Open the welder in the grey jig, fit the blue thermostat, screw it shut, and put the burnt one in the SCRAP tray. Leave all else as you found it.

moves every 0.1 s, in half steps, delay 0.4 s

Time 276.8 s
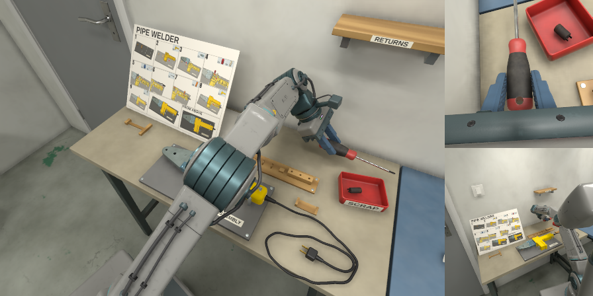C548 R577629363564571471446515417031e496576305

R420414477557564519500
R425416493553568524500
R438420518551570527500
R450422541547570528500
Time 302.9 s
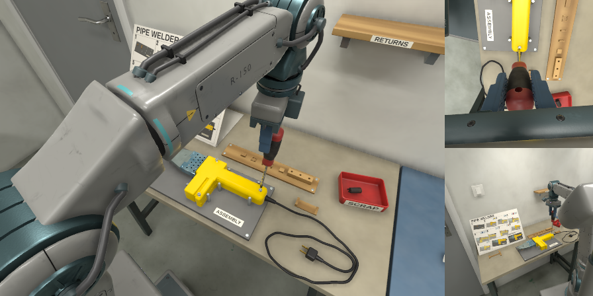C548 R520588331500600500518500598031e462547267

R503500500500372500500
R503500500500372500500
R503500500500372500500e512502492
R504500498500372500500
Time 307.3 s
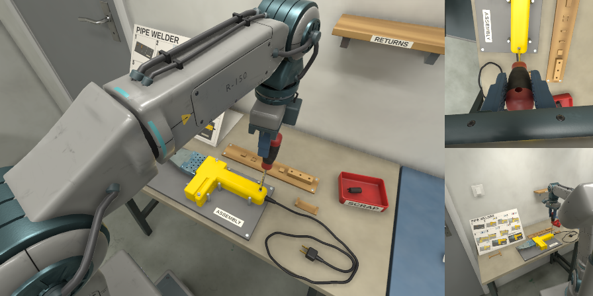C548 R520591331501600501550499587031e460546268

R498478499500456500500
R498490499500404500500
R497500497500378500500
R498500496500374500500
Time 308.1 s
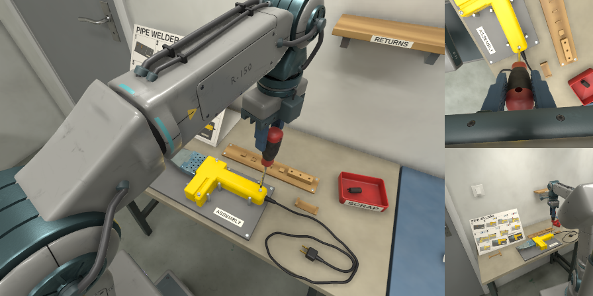C548 R520588331500600500559500581031e462547268

R503502497500372500500e509500492
R503500497500372500500
R503500497500374500500
R501500498500374500500
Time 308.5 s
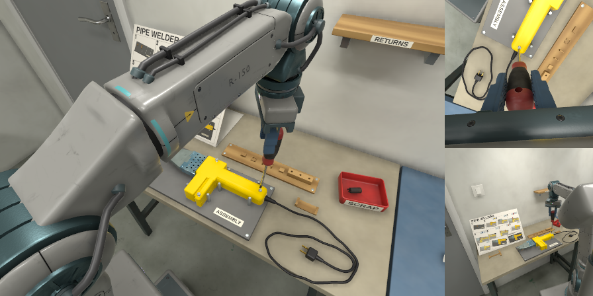C548 R520588331500600500474500596031e462547267

R503500500500372500500
R503500500500372500500
R503500503502372501500
R502500501503372500500e513502490
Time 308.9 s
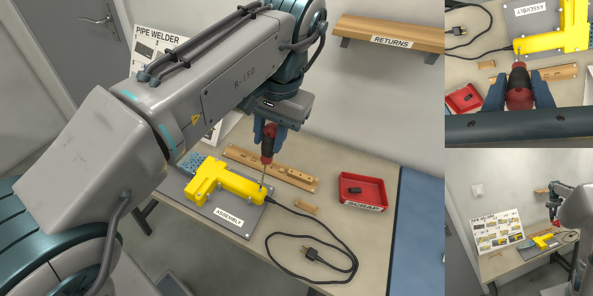C548 R520588330500600500408500540031e463547266

R504500501503372500500
R502500501501372498500
R501500506500372500500
R500500503500372500500
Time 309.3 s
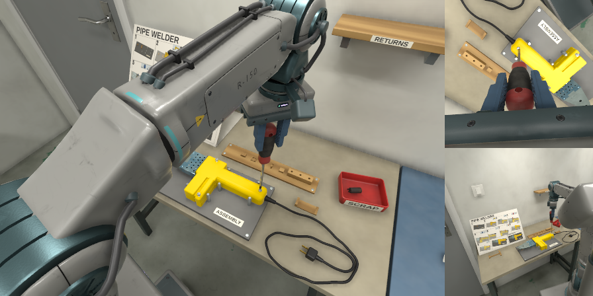C548 R520588330500600500407500463031e465547265

R502500501500374500500
R499500502501382498500e522506487
R500500503500422500500
R500500500502468501500
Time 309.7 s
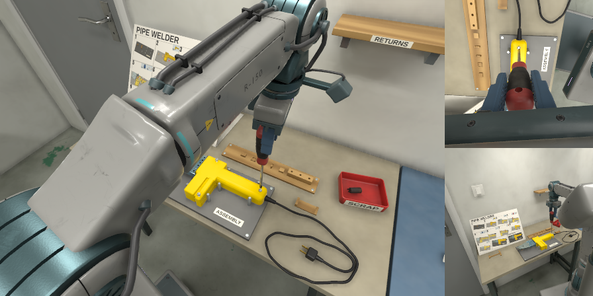C548 R521589331500600500482500402031e469548263

hold
R500500500500500500500
hold
R500500500
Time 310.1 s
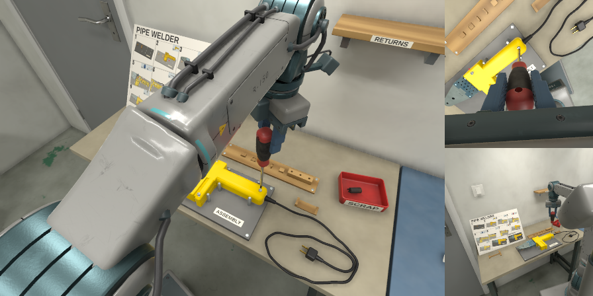C548 R521589331500600500548500412031e472549261

hold
R500502500
R501506498500502500500
R501512498500512500500
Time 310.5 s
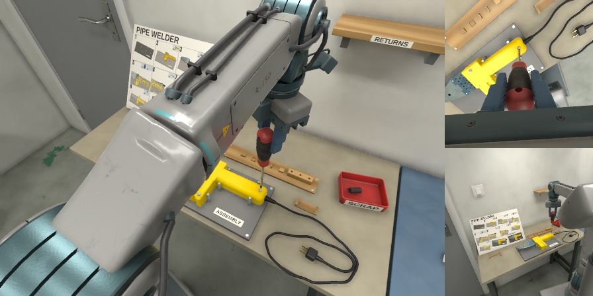C548 R521589332500600500548500412031e472549261

R501516498500530500500
R501512498500564500500
R501506496500592500500
R500502497498608499500
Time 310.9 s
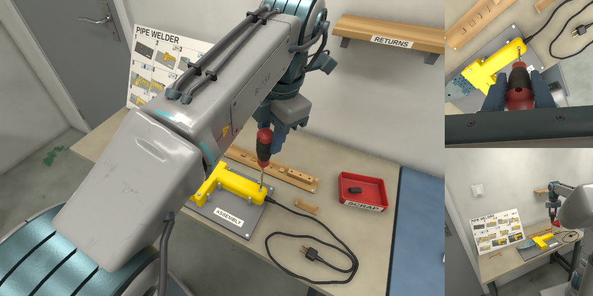C548 R521590332500600500548500412031e472549261

R501502498497612500500
R501502498497614500500
R500502497498612499500
R498504496498612499500
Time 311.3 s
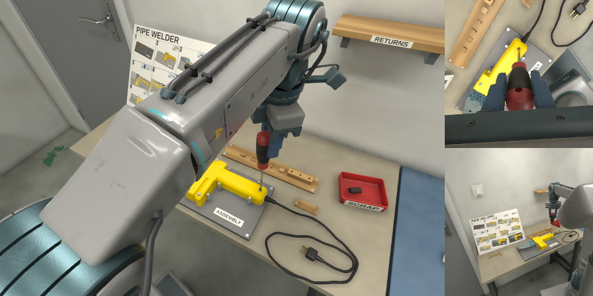C548 R521591331500600501500501400031e468548262

R500504497498606499500
R501504498498570499500
hold
R501502498
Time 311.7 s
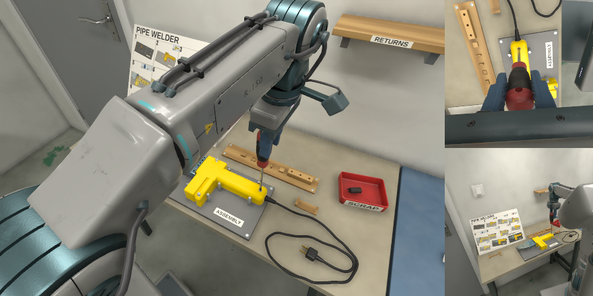C548 R521591331500600501429500429031e465547264

hold
R501502498498508499500
R501504498498544499500
R498504499497578500500
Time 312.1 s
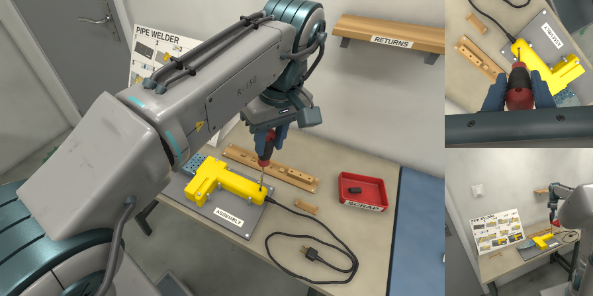C548 R521591330500600501407500463031e464547265

R498504499498564499500
R500504500498530499500
R501504498
hold
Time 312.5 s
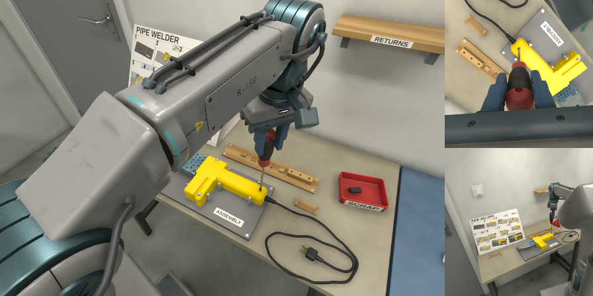C548 R521591330500600501402500481031e463547265

R501504498500506500500
R501504498498524499500
R500504500497540500500
R500504500497532500500
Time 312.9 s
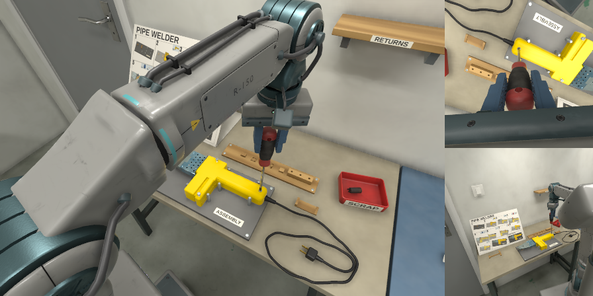C548 R520591330500600500400500501031e463547265

R501504498500516500500
hold
hold
R500504500497518500500
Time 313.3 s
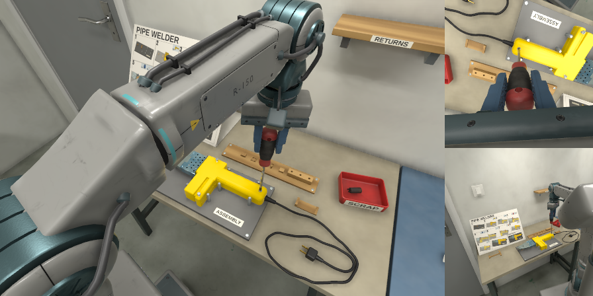C548 R520591330500600500401500514031e463547266

R500504500498530499500
R501504498498526499500
R501504498
hold
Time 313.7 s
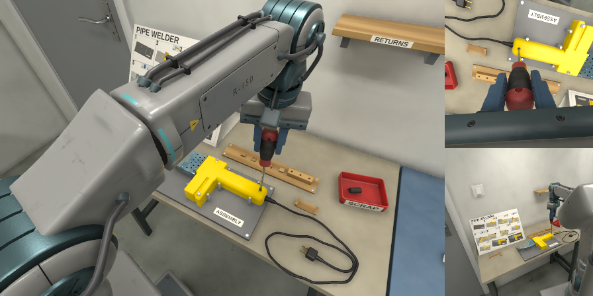C548 R520591330500600501402500521031e462547266

hold
R501502498500494500500
R503500500500484500500
R502490501498484499500
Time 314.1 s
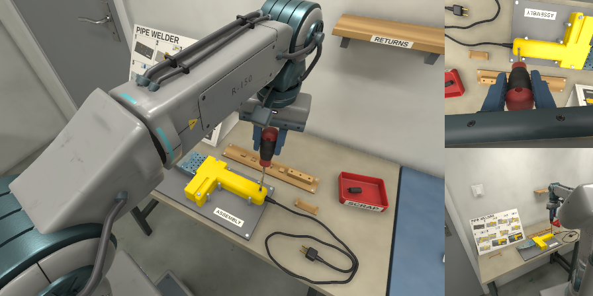C548 R520591330500600500405500532031e462547266

R499480504498484499500e514502499
R490476512500452500500
R478480520500410500500
R458482538500386500500
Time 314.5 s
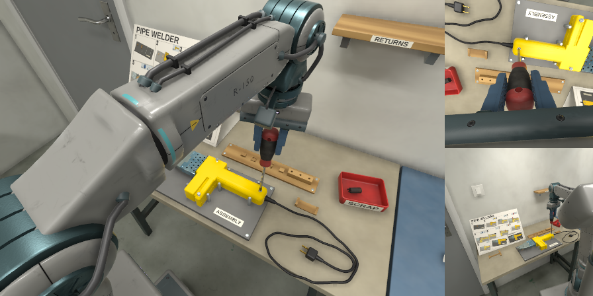C548 R520591330500600501404500526031e462547266

R441484552500382500500
R431488565502382501500
R424490569502380501500e524508518
R425494568502380501500
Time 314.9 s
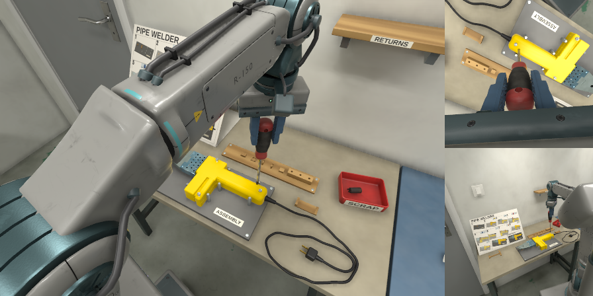C548 R516587335500600500404500473031e465547266

R433498561502382501500
R446504549502382501500
R463508535503382500500
R482512519503382500500e537514505
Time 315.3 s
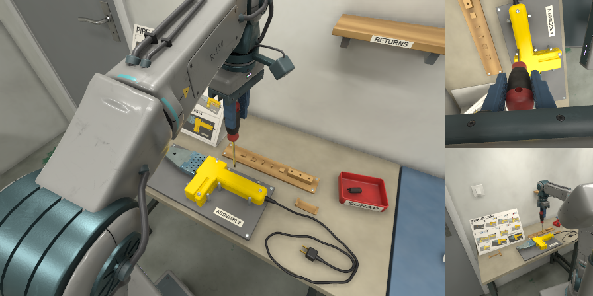C548 R503585347500600500447500415031e467548269

R494512508500388500500
R502508501500428500500
R500504500500470500500
R498500499
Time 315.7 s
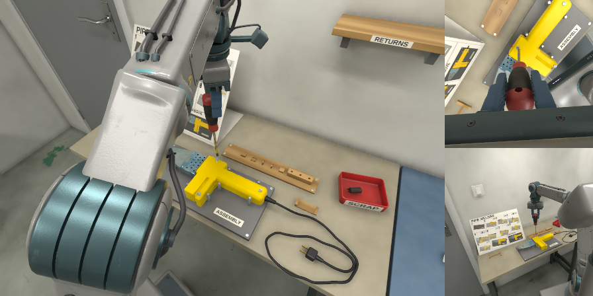C548 R493586356500600500537500407031e476552273

hold
R500500500500504500500
R500500500500514500500
R501502498500528500500
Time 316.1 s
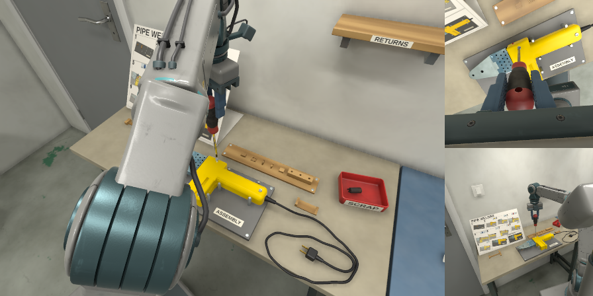C548 R493588357500600500565500424031e479553273

R500502497500540500500
R501504498500546500500
R500504500500540500500
R501504498500532500500
